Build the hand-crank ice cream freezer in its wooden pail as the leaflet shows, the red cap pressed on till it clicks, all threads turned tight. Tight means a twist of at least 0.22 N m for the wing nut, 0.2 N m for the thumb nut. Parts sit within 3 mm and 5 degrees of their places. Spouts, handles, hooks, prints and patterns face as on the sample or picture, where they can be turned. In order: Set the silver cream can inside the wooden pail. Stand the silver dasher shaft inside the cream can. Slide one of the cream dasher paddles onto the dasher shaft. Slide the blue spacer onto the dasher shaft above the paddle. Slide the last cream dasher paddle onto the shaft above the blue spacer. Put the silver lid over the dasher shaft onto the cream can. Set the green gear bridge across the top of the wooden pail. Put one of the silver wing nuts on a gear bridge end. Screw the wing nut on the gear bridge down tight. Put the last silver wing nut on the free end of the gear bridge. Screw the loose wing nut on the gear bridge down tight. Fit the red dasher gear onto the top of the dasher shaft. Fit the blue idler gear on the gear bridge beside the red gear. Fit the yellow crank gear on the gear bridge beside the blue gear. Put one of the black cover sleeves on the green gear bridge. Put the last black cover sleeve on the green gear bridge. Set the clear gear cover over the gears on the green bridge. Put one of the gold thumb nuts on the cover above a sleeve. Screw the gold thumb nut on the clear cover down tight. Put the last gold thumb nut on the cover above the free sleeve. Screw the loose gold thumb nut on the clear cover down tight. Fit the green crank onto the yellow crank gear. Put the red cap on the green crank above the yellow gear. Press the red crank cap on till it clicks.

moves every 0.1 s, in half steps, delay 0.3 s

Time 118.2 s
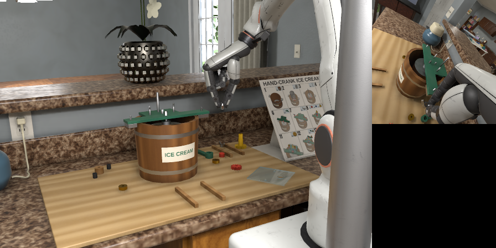C514 R524550537499600500400499507000t521556676i523575678m509564589r486560579l469559573e568467439

R487512501t503512496i502488496r499501500
R501510497
hold
hold
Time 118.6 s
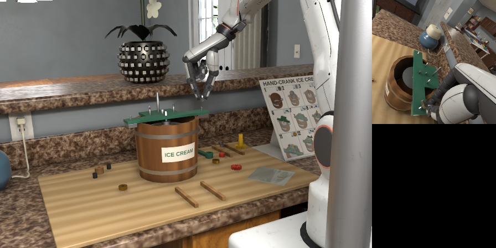C514 R512547539500600500400500506000t521556676i523575678m509565589r486560579l469559573e565469442

hold
hold
hold
R504498499
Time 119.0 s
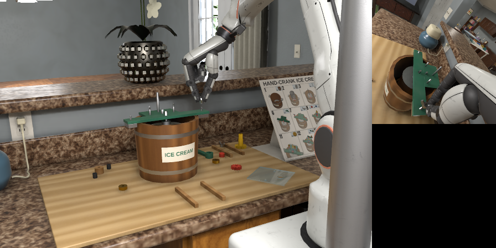C514 R512548539500600500400499506000t521556676i523575679m509564589r485561580l469559573e565469441

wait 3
R502500499501502502500
R504504499500508506500
R506508500499512509500
R506508500498512511500
